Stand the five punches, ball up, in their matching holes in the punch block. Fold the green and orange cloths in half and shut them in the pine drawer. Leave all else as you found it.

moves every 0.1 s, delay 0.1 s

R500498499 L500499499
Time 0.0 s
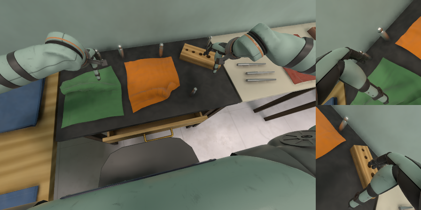C567 R559601342500600500479500598081t513490603i518589604m503590605e626548277 L442604333500600500521500402080t513510603i518411604m503410605e384561269

B500497500
B500490500
R501499499 L501498499 B499480500
B499470500
B499461500
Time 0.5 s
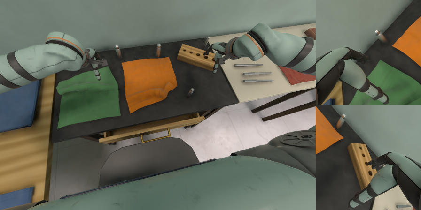C567 R559601342501600500479500598081t513490603i518589604m503590605e626548277 L443604334501600500521500402080t513510603i518411604m503410605e385561269

B498453500
B498447500
B498442501
L500498499 B498437501
B497434500
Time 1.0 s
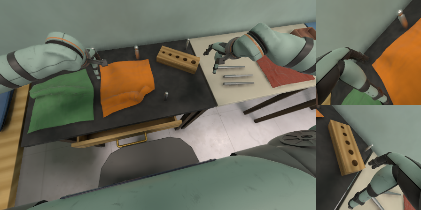C567 R559601342500600500479500598081t513490603i518589604m503590605e623548277 L443604334500600500521500402080t513510603i518411604m503410605e381561268

B497434500
B498435500
B498437500
B498440500
B498446500
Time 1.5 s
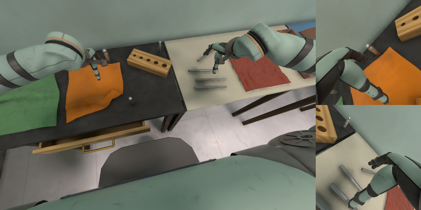C567 R558601342500600500479500598081t513490603i518589604m503590605e622548277 L442604333500600500521500402080t513510603i518411604m503410605e380561268

B498452500
B499460500
B499468501
B499477501
B499487500
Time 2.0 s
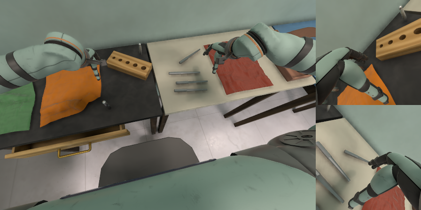C567 R558601342500600500479500598081t513490603i518589604m503590605e623548277 L442604333500600500521500402080t513510603i518411604m503410605e382560268

hold
hold
hold
hold
hold
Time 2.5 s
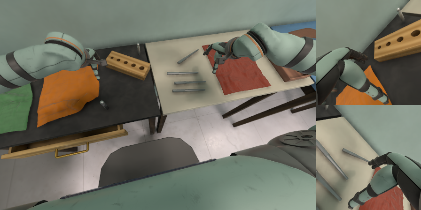C567 R559601342500600500479500598081t513490603i518589604m503590605e626548278 L442604334500600500521500402080t513510603i518411604m503410605e385561269

hold
hold
hold
hold
R498498498500500501500
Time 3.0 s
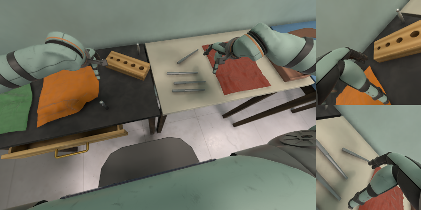C567 R559601342500600500479500598081t513490603i518589604m503590605e626548277 L442604333500600500521500402080t513510603i518411604m503410605e384561269

R495499497498501504500
R490499494496502508500
R484498491494503512500e499502502
R478496489492505517500e499502502
R472494486488507521500e498505503
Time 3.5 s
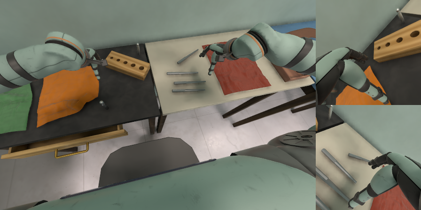C567 R552601339485599493483505598081t513490603i518589604m503590605e625549278 L442604333500600500521500402080t513510603i518411604m503410605e384560269

R467491484485508526500e498506503
R463486483482510530500e499507502
R461480482478512533500e497510503
R460471483474514536500e497510503
R461463485470516539500e497509503
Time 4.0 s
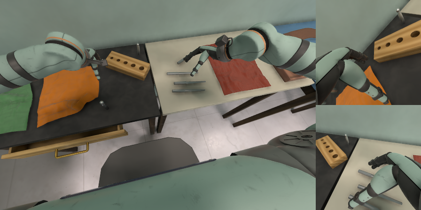C567 R531593330433568471492532594081t513490603i518589604m503590605e625552279 L442604334500600500521500402080t513510603i518411604m503410605e384561269

R464456489465517541500e497510503
R470451495460518542500e497511503
R477447502455519543500e497512503
R486447511451519543500e496513503
R495450519447519544500e496514502
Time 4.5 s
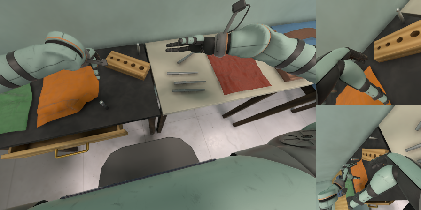C567 R514564328404478485474580554081t513490603i518589604m503590605e623556280 L442604333500600500521500402080t513510603i518411604m503410605e384560269

R504457526443518544500e496514502
R511468531441517543500
R517478536439517543500
R522490538438518544500
R526503536438520543500
